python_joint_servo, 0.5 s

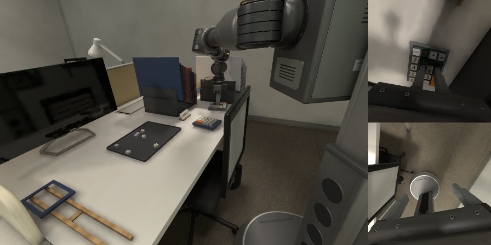R joints 124 25 -103 141 -67 21 -153, 351 -163 1034, 0 0 -100, 0 -100 0, 110. L joints 84 16 -107 57 -71 5 21, 631 217 790, 0 0 -100, 93 -37 0, 22. Torso joints 709. Camera -436 486 1184, 90 -4 -43, -7 -100 -6
right.servo_j([2.168, 0.440, -1.796, 2.465, -1.168, 0.365, -2.674])
right.gripper.move(0.110)
left.servo_j([1.465, 0.272, -1.862, 0.989, -1.248, 0.087, 0.368])
left.gripper.move(0.022)
torso.move(0.709)

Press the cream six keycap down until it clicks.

right.servo_j([2.169, 0.440, -1.795, 2.466, -1.168, 0.365, -2.673])
left.servo_j([1.476, 0.278, -1.856, 1.003, -1.259, 0.086, 0.375])
left.gripper.move(0.007)
